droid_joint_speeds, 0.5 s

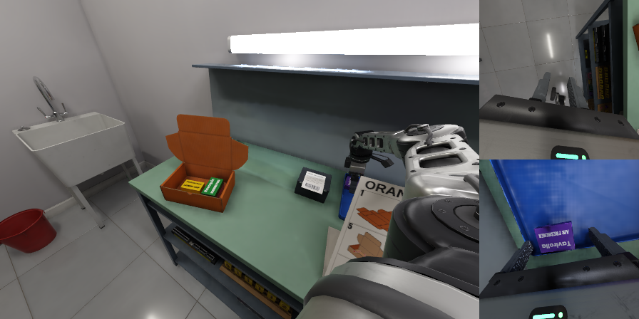R joints 74 82 -112 38 -74 64 -62, 233 -767 901, -14 -17 -98, -31 94 -12, 110. L joints 135 69 -119 135 -87 81 -117, 366 250 1125, 34 0 -94, 0 -100 0, 34. Torso joints 483. Base. Head -37 34. Camera 111 -53 1374, 66 -49 -56, -60 -80 0

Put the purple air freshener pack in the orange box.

[-0.17, -0.10, 0.00, -0.14, 0.24, 0.07, -0.11, 0.00, 0.00, 0.00, 0.00, 0.00, 0.00, 0.00, 0.00, 0.69, 0.000, 0.000, 0.000, 0.000, 0.00, 0.00]
